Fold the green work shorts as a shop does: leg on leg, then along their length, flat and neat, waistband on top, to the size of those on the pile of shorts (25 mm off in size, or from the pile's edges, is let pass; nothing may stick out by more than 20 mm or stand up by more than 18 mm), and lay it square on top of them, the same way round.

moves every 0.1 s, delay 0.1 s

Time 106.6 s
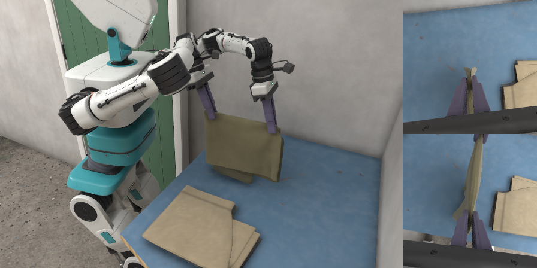C530 R511620486536592482457500410009e480559423 L559621463526596487457500410011e513566540

hold
hold
R500500501 L500500501 B500500499
L501500502 B500500497
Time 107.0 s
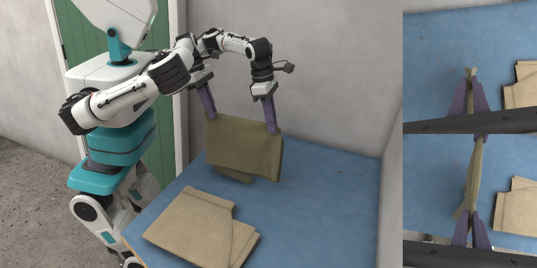C530 R511620486536592482457500410009e480559423 L559621463526596487457500410011e513566541

R500499502 L501500503 B500500494
R500499503500499500500 L501500504500499500500 B500500491
R500499504 L501499506 B500500489
R501500505500498500500 L502499508500498500500 B500500487
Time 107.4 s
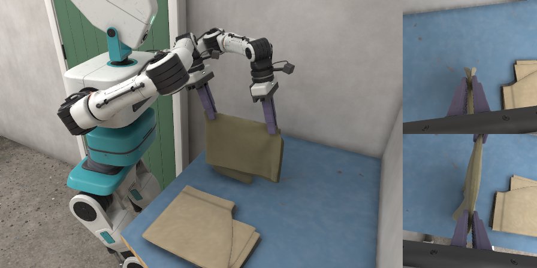C530 R511620485536592482455499410009e478559423 L559621462526596487456500410011e514566540

R501500507500498500500 L503499510500498500500 B500500485
R501499509500498500500 L504500512500498500500 B500500483
R501499510500497500500 L504500514500497500500 B500500481
R502500511501496500500 L504499516500496500500 B500500480
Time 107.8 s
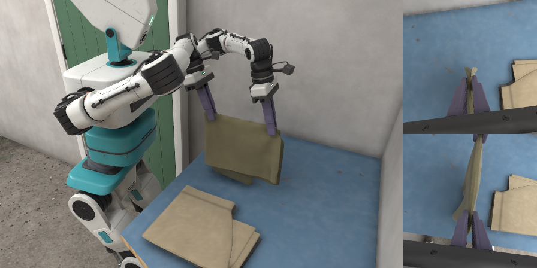C530 R511620484535592481454499411009e476559423 L558621460525596487454500411011e517566539

R502500512501496500500 L505499518500496500500 B500500479
R502499513500496500500 L505500519500496500500 B500500478
R502499513500496500500 L506500520500496500500e501496516 B500500477
R502500513500496500500 L506499521501496500500 B500500477
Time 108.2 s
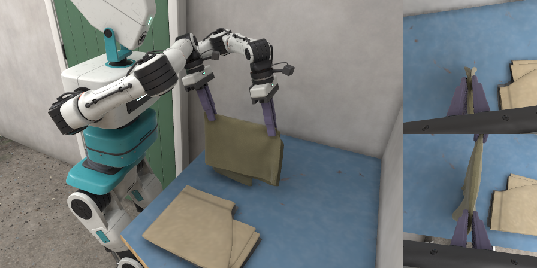C530 R511620483535592481454499411009e472559422 L558621458525596486454499411011e520566539

R502500514500496500500 L506499521500496500500 B500500478
R502499515500496500500 L506500522500496500500 B500500479
R502499515500496499500 L506500522500496500500 B500500479
R502499514500496499500 L506499521500496500500 B500500480
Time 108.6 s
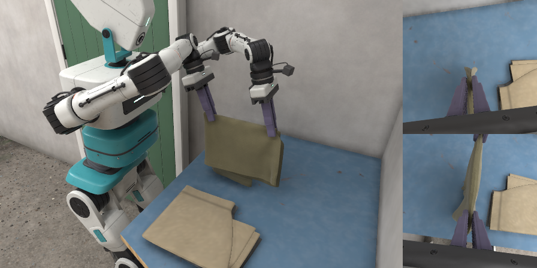C530 R510620483535592481453499412009e467559423 L558621458525596486453500412011e525565540

R502500513501496500500 L506499519500496500500 B500500482
R502500513501496500500 L506500519501496500500 B500500484
R502500512500496500500 L505500518501496500500e500497513 B500500486
R502499510500497500500 L504499516500497500500e500497513 B500500488
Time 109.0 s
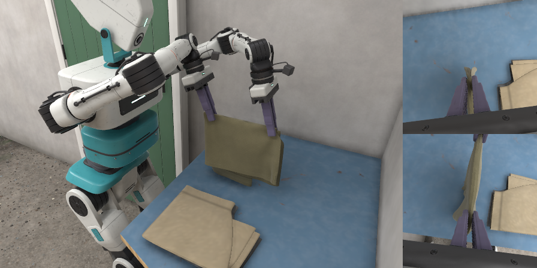C530 R510620483535592481454500411009e464560425 L558621459525596487454500411011e528565541

R501499509500497500500 L504499513500497500500e500498512 B500500490
R501500508 L504500511 B500500493
R501500506500498500500 L503500509500498500500 B500500495
R501499505 L502500508
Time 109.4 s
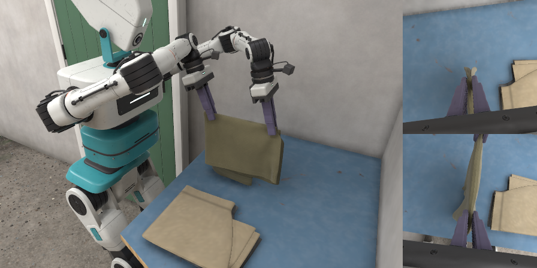C530 R511620485535592481455499411009e463560426 L558621461525596487455500411011e529565543

R501499505500499500500 L501499506500499500500
R500500504500499500500 L501499505500499500500
R500500502 L501500503500499500500
hold
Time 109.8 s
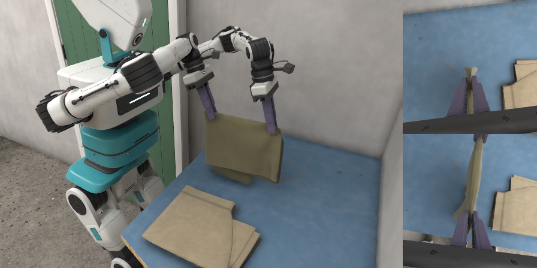C530 R511620486535592482456499410009e463560427 L559621463525596487456500410011e529565545

hold
hold
hold
hold
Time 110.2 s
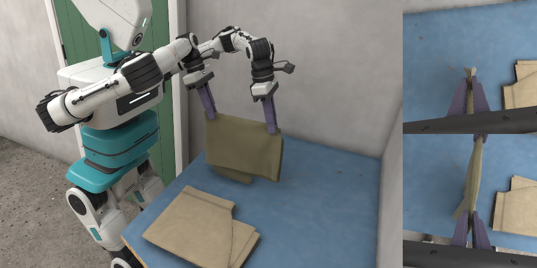C530 R511620486535592482456499410009e463560427 L559621463525596488456500410011e529565545

hold
R498500498501500500500 L499499498501500499500
R497500495502500499500 L497499495502500499500
R496499493503500498500 L496499493502500499500
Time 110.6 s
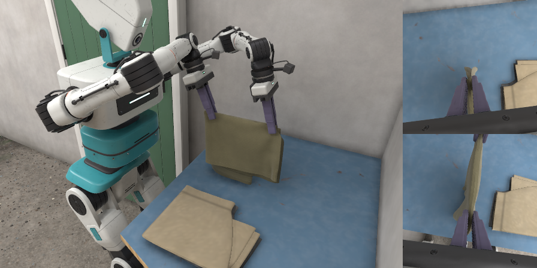C530 R511620486536592483456500410009e463560425 L559621462526596488456501410011e529565543

R495499493503500499500 L496500493503500498500
R495499492503500499500 L495500492503500498500
R495500491503500498500 L495499491503500498500
R494499491504500498500 L495499490504500498500
